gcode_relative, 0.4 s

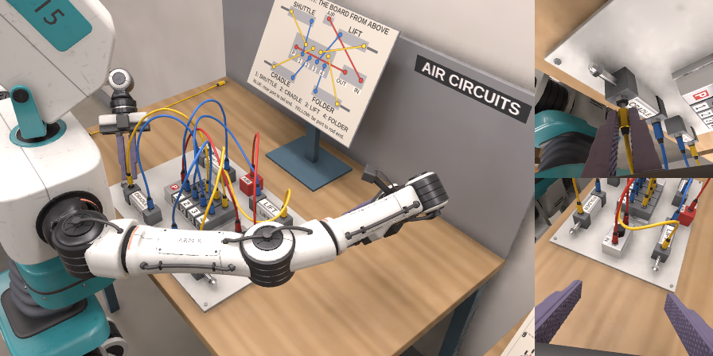R 518 -361 183, -20 61 -77, 95 32 0, 110. L 285 198 81, -31 -60 -73, 89 -46 0, 14. Base. Camera -70 -924 1000, 45 62 -64, 81 -59 0

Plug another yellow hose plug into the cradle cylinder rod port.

T2 G91 G1 X-0.4 Y-1.3 Z-17.5 A1.2 B-0.7 C-0.2 S0.0
